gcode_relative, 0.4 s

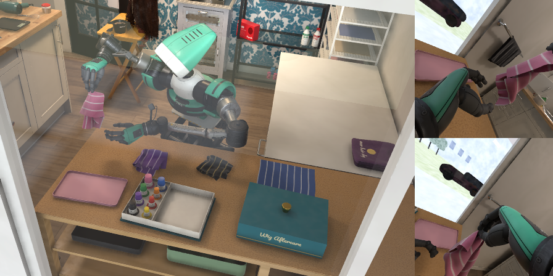R 655 -70 1147, 46 13 -88, 85 20 48, 0, tips 16 43 123, 24 52 124, 7 52 124, -10 43 56, -22 41 51. L 621 -8 959, 26 -95 -17, -96 -26 1, 50, tips 15 -15 125, 24 -79 125, 6 -79 125, -10 -40 66, -21 -39 59. Base. Camera 1556 1142 1993, -67 -46 -59, -60 79 7

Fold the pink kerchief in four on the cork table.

T1 G91 G1 X1.9 Y-0.7 Z0.9 A0.2 B0.1 C-4.9 S0.0
T2 G91 G1 X-0.8 Y-0.6 Z0.5 A0.3 B0.1 C2.1 S49.7
